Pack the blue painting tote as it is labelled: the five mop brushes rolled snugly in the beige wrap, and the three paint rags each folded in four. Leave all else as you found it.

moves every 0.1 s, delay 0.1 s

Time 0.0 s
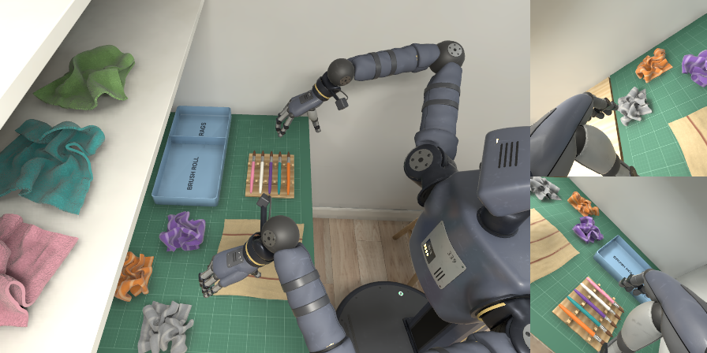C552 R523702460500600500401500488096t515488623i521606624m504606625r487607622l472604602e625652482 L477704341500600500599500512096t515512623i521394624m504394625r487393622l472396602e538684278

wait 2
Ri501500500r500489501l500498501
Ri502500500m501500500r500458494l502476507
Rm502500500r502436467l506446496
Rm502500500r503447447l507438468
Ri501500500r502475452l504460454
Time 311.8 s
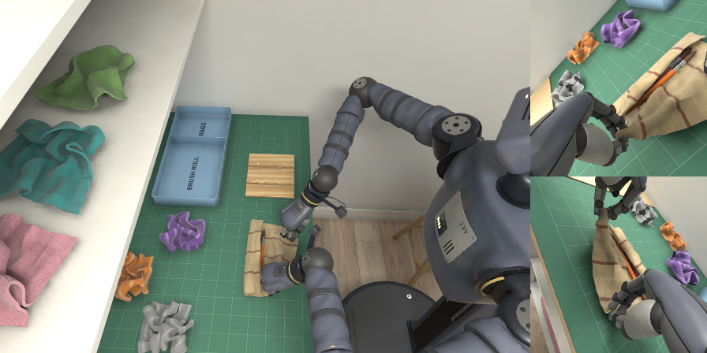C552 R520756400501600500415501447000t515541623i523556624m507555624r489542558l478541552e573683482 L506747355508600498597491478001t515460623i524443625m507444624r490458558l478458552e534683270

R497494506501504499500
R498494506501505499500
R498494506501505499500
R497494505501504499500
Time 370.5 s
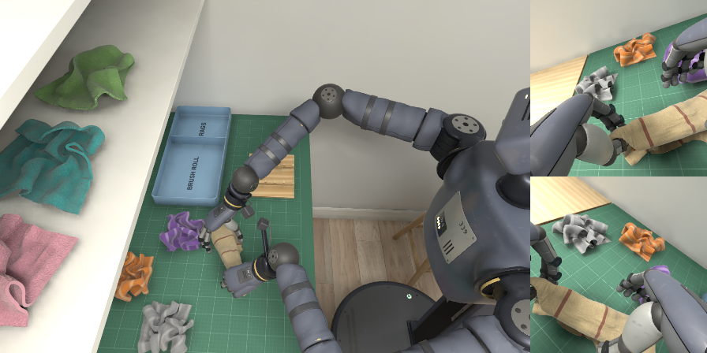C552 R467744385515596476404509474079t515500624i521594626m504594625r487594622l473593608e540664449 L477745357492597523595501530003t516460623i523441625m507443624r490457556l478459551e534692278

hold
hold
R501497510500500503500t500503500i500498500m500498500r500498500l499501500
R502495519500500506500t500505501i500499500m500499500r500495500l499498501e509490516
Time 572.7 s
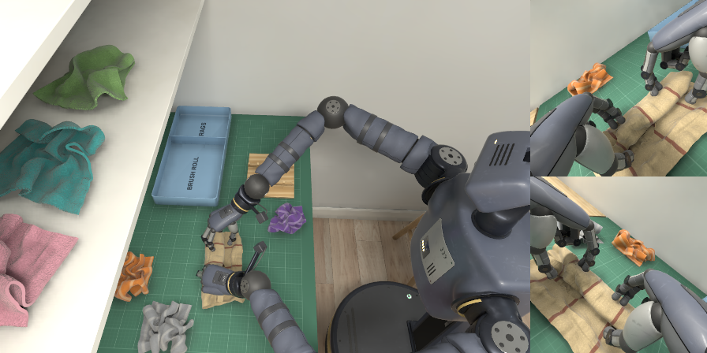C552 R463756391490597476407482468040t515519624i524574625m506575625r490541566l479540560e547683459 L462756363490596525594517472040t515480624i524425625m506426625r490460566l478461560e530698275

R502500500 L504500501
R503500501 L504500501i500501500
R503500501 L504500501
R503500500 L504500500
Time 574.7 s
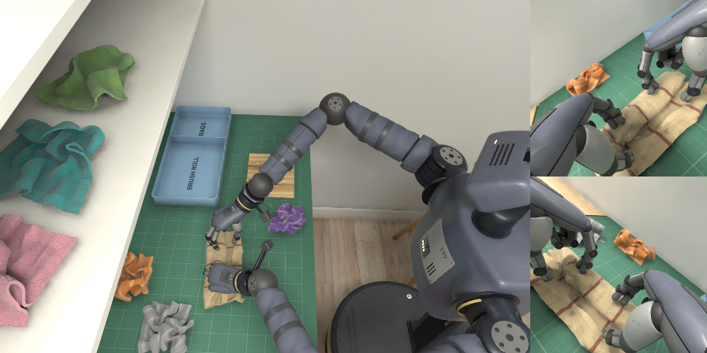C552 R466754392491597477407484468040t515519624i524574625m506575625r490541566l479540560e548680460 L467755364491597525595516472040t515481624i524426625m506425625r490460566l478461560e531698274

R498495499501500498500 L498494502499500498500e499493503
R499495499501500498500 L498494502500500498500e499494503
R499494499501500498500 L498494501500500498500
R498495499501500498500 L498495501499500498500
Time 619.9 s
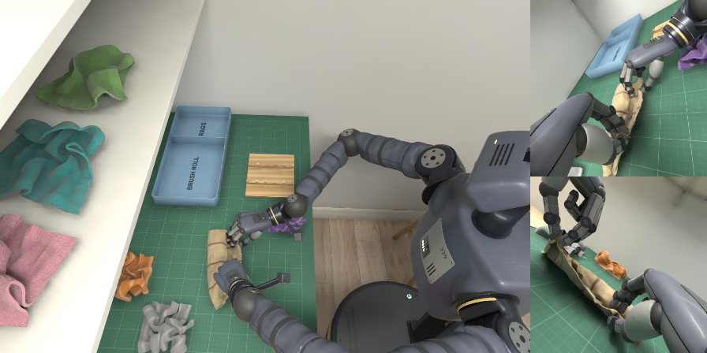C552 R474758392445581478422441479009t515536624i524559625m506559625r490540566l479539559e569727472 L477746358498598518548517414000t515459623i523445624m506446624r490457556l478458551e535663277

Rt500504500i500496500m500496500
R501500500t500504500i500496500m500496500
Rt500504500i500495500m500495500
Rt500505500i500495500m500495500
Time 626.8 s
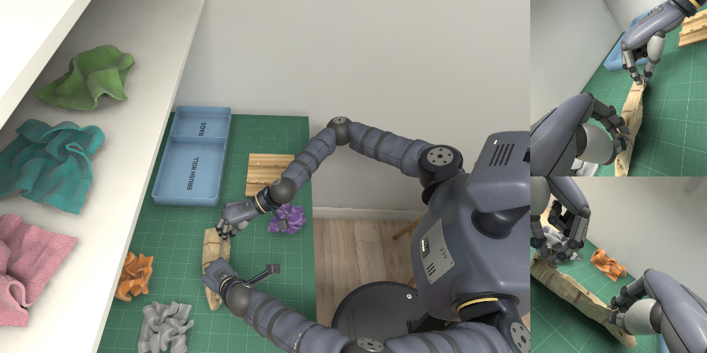C552 R468744391461591483412458479000t515541625i524552626m506552626r490543556l478542551e558711469 L469741357495598518562517423000t515459623i523445624m506446624r490457556l478458551e535659282

R498495500501500498500 L499496500500498500500
R498496500 L499497500500498500500
R499496500500500498500 L499497500
R499496500 L499496500500498500500
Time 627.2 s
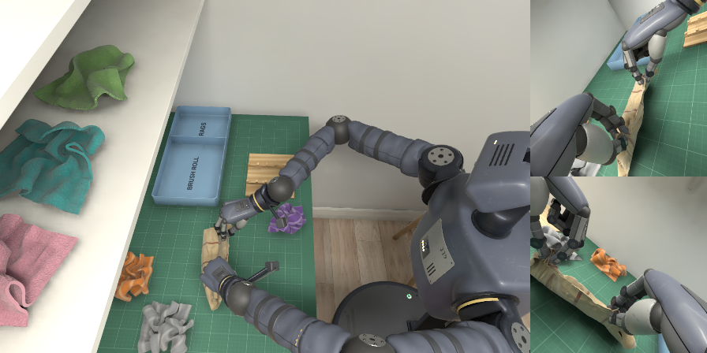C552 R467742392463592484410461479000t515541625i524552626m506552626r490543556l478542551e556709469 L468740357494598518564517425000t515459623i523445624m506446624r490457556l478458551e536657283

R498496499501500498500 L499496500
R499497500
hold
hold
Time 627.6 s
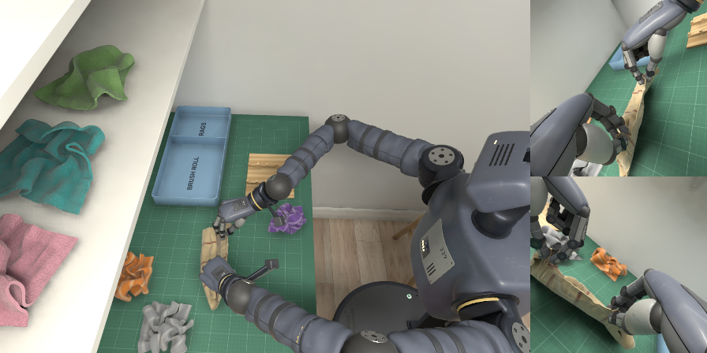C552 R467741392466593485410463479000t515541625i524552626m506552626r490543556l478542551e555708468 L468739357494598518565517426000t515459623i523445624m506446624r490457556l478458551e536656284

hold
hold
R499498499 L499498500500499500500
R498497499500500499500 L498497500500498500500
R497496500 L497496500
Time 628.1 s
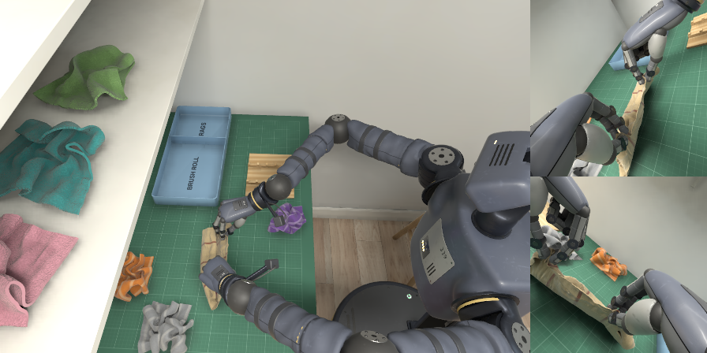C552 R466741391466593485410463479000t515541625i524552626m506552626r490543556l478542551e555708468 L468739357494598518565517426000t515459623i523445624m506446624r490457556l478458551e536655284

R497497500500500498500 L497496500500499501500
R497497500 L498496500500498501500
R498496500501500499500 L498497499500498500500
R498496500501500499500 L498497500
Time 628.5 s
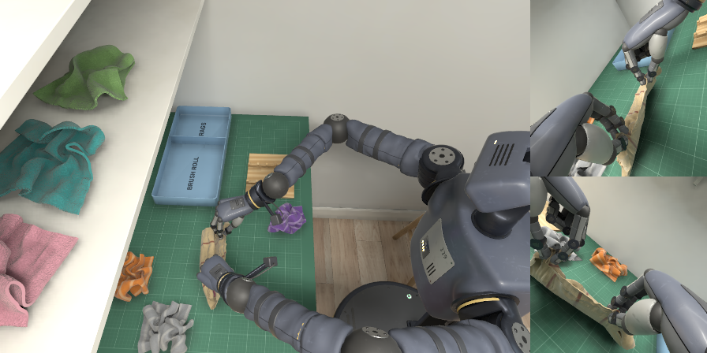C552 R465740391468593485409465479000t515541625i524552626m506552626r490543556l478542551e554706467 L466737357493598518567518428000t515459623i523445624m506446624r490457556l478458551e537654285

R498497499500500498500 L498497500500498500500
R497497499500500498500 L498497500
R497496500 L498497500500499500500
R498496500501500499500 L498496499500499500500
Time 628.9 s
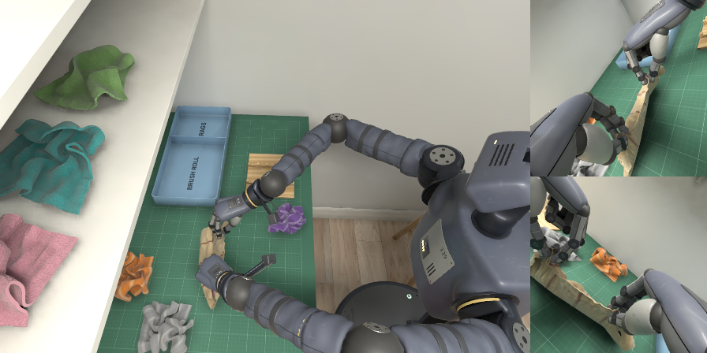C552 R464738391470594485408467478000t515541625i524552626m506552626r490543556l478542551e553705466 L465736357493598518569518430000t515459623i523445624m506446624r490457556l478458551e537653287

R498497500501500498500 L498497499500498500500
L499498500
hold
hold
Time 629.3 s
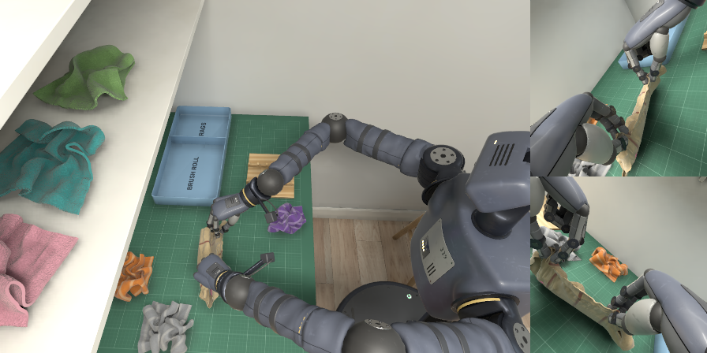C552 R463737391472595486407469478000t515541625i524552626m506552626r490543556l478542551e552704465 L464735356492598518570518431000t515459623i523445624m506446624r490457556l478458551e537652287

hold
hold
hold
hold
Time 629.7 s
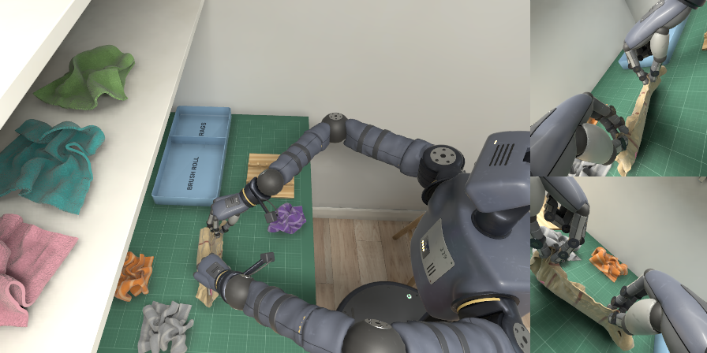C552 R463737391472595486407469478000t515541625i524552626m506552626r490543556l478542551e552704465 L464735357492598518570518431000t515459623i523445624m506446624r490457556l478458551e537652288

R497499500500500499500 L497500500499500500500
R494499499500500498500 L495500500499499499500
R492499499500500497500 L494500500
R492500499501500497500 L494500500
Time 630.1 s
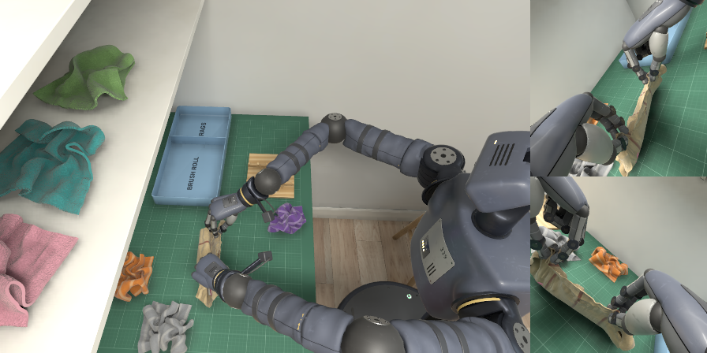C552 R462737391474596486407471478000t515541625i524552626m506552626r490543556l478542551e551703464 L463735357493598517571517432000t515459623i523445624m506446624r490457556l478458551e537652289

R493499499501500498500 L494500500499499500500
R493499499501500498500 L495500500
R493499500501500497500e494494493 L495500500499499499500
R493499500e494494493 L494500499
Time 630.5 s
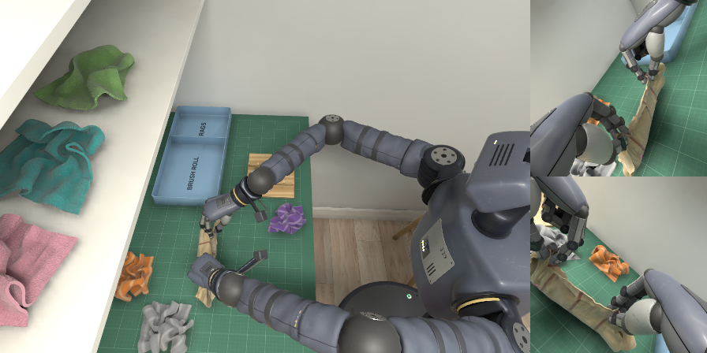C552 R458737391478597487406475478000t515541625i524552626m506552626r490543556l478542551e548702461 L461735357493599516572516432000t515459623i523445624m506446624r490457556l478458551e536653291

R492499499500500498500e495495493 L494501499499499499500e497506501
R492500499500500497500 L494500500e498505501
R493500500501500497500 L494500500
R494501500501500497500 L494501500
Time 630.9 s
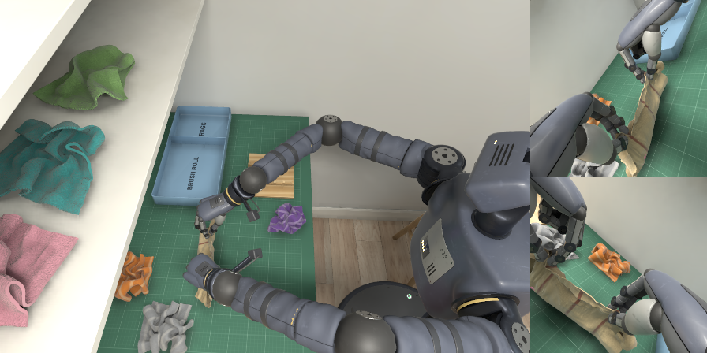C552 R455737391482598488405479478000t515541625i524552626m506552626r490543556l478542551e546700458 L458735356494599514573514433000t515459623i523445624m506446624r490457556l478458551e535655292

R494501499501500498500 L494502500499501499500
R493501499501500498500 L493502499
R493501500501500497500 L493502500
R493501500500500497500 L493502500500501500500
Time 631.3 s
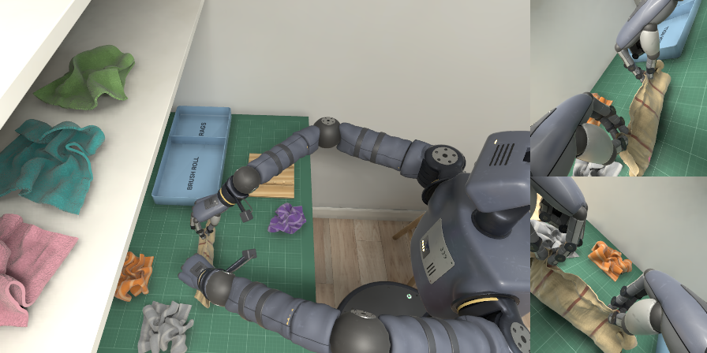C552 R452738390486598489404484477000t515541625i524552626m506552626r490543556l478542551e544699455 L455736356496599513572513432000t515459623i523445624m506446624r490457556l478458551e534658293

R493500500500500498500 L493501500499501499500e496511499
R494501499501500498500 L493501499499501499500
R494501499501501497500 L493502499
R493501500501500497500 L493501500500501500500
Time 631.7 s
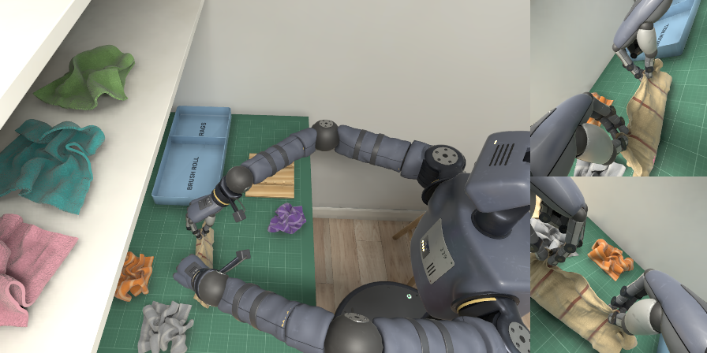C552 R450738390490599490403488477000t515541625i524552626m506552626r490543556l478542551e542698451 L452737356497599513571511431000t515459623i523445624m506446624r490457556l478458551e532662293

R494502500501500498500 L495503500499502499500e496512500
R494503500501500498500 L494503500e496513499
R495503499500500497500 L494504499500501499500
R495503499500500497500 L495504500500502500500
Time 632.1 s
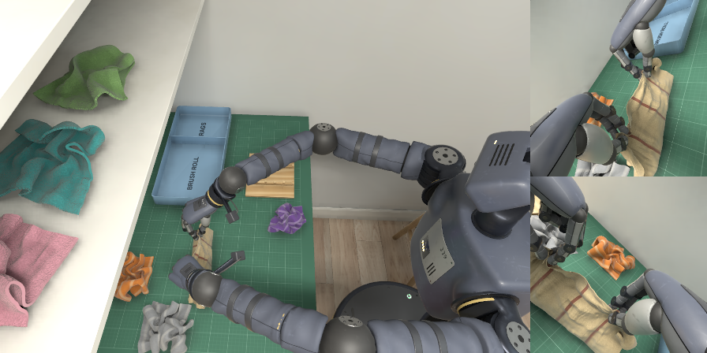C552 R447739390494599491403492477000t515541625i524552626m506552626r490543556l478542551e540698447 L449738356498599512570510430000t515459623i523445624m506446624r490457556l478458551e530667294

R495504499501500498500 L495504500499502500500
R495504500501500498500 L495504500499502499500e496514502
R495503500501500497500 L494504500499502499500e496517501
R494503500501500497500 L494504499
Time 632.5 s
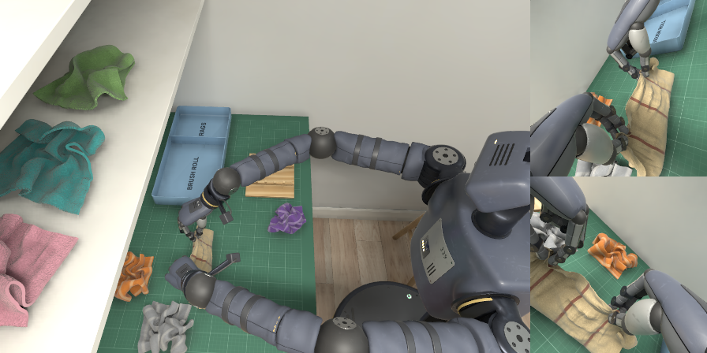C552 R445741390498600492403496477000t515541625i524552626m506552626r490543556l478542551e538698443 L447740356500599511568508427000t515459623i523445624m506446624r490457556l478458551e529672295

R494503499500500498500 L494504500500502500500
R496503500500500498500 L495503500499502500500
R498502500 L497502500
hold
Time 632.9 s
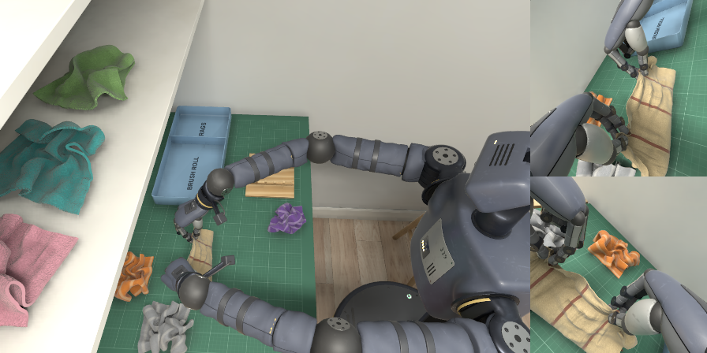C552 R443742390501600493403500477000t515541625i524552626m506552626r490543556l478542551e536698439 L445742356500600510566507426000t515459623i523445624m506446624r490457556l478458551e528677297

R500500500
hold
hold
hold
hold
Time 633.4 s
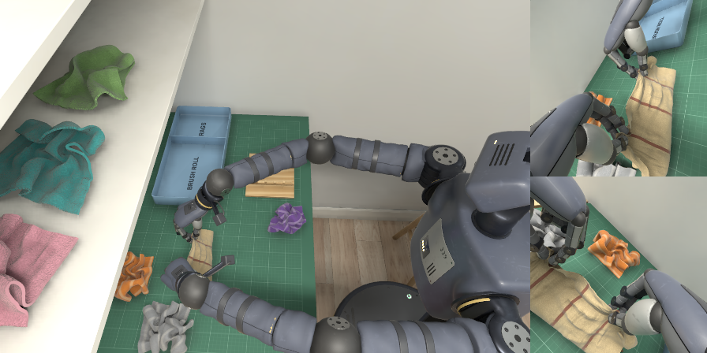C552 R443742390501600493403500477000t515541625i524552626m506552626r490543556l478542551e536698438 L445742356500600510566507426000t515459623i523445624m506446624r490457556l478458551e528677297

R500500501
hold
hold
hold
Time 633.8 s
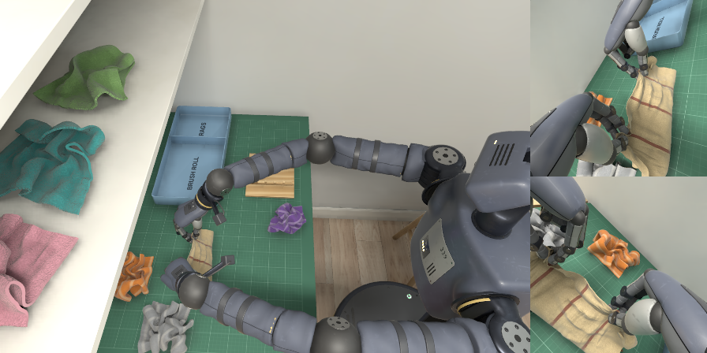C552 R443742390501600493403500477000t515541625i524552626m506552626r490543556l478542551e536698438 L445742356500600510566507426000t515459623i523445624m506446624r490457556l478458551e528677297

R496504500501501498500 L497504500501498501500
R492509500501502497500 L494508499502496502500e499509496
R490511499501503497500 L492511499503495502500e498513496
R491511499501503497500 L492511499503494502500e499510497
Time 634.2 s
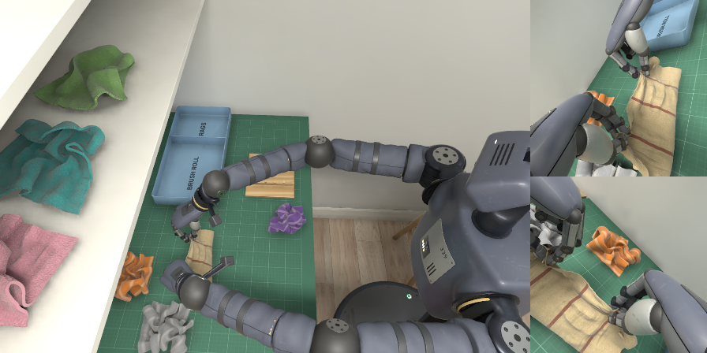C552 R441745391504600493402503479000t515541625i524552626m506552626r490543556l478542551e535698434 L443744356498599512569510428000t515459623i523445624m506446624r490457556l478458551e527679297

R493511499501502497500 L494510499
R494511500501502497500 L497511500
R494511500501502497500 L497512500
R495511500501502497500 L496512500
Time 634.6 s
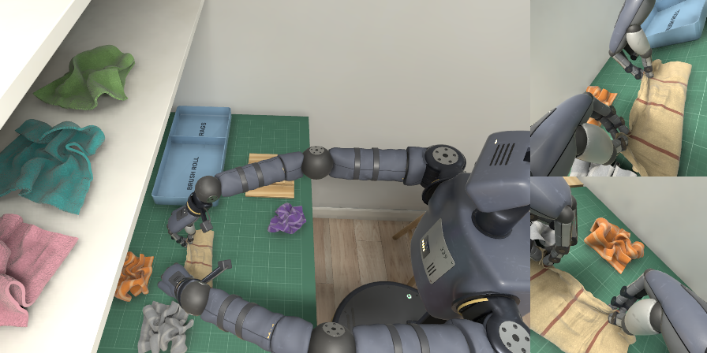C552 R438750390509599495402508482000t515541625i524552626m506552626r490543556l478542551e533699425 L440749356496599513572512432000t515459623i523445624m506446624r490457556l478458551e527684297

R498507500500502498500 L498507500
L500502500
hold
hold
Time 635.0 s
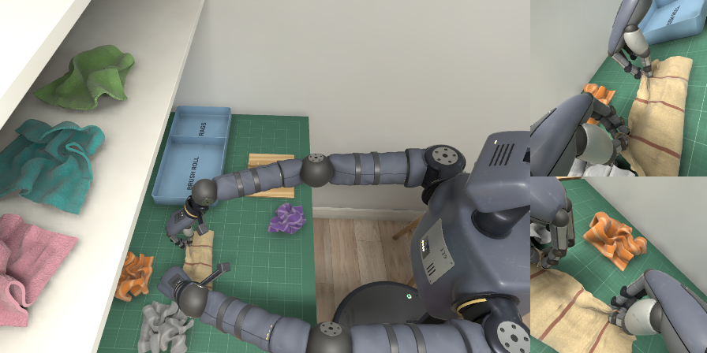C552 R437752390511599494402510484000t515541625i524552626m506552626r490543556l478542551e532699418 L439751355496599513572512432000t515459623i523445624m506446624r490457556l478458551e526687298

hold
R500504500501501499500 L500504500
R501507500501502498500 L501507500
R501508499500502498500 L502509500
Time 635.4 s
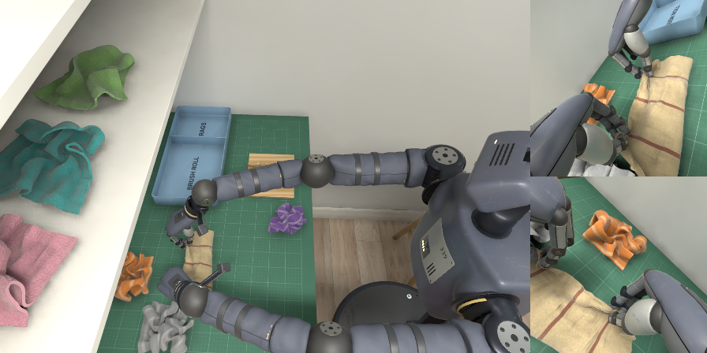C552 R437753390512599495402511485000t515541625i524552626m506552626r490543556l478542551e532699417 L439752356496599513572512432000t515459623i523445624m506446624r490457556l478458551e526687298

R501508499500502498500 L503509499
R503508500500502499500 L504509500
R505507500500502499500 L505509500
R506507502500503500500 L506508500
